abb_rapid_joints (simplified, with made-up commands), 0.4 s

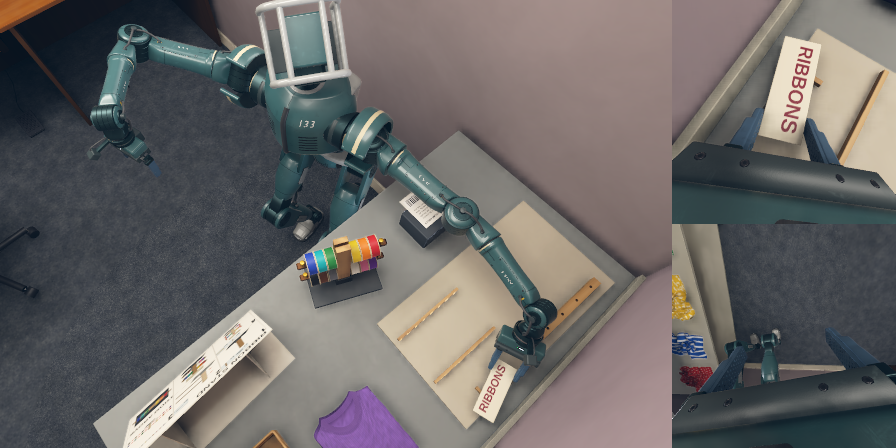R joints 126 61 -111 101 -71 98 -141, 432 -318 162, 0 0 -100, 0 -100 0, 110. L joints 82 82 -91 19 -52 66 -68, 343 834 31, 56 11 -82, 8 -99 -8, 57. Torso joints 353. Base. Camera 693 553 1274, -34 -24 -91, -56 83 -1
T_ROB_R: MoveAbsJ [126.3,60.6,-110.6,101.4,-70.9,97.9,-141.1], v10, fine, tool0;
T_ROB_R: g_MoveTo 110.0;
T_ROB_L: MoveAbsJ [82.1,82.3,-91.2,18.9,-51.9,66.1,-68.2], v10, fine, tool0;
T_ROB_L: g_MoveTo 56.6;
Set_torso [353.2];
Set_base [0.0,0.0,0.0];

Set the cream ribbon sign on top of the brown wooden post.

T_ROB_L: MoveAbsJ [93.6,88.9,-88.8,33.2,-66.6,68.5,-56.0], v150, fine, tool0;
T_ROB_L: g_MoveTo 47.2;
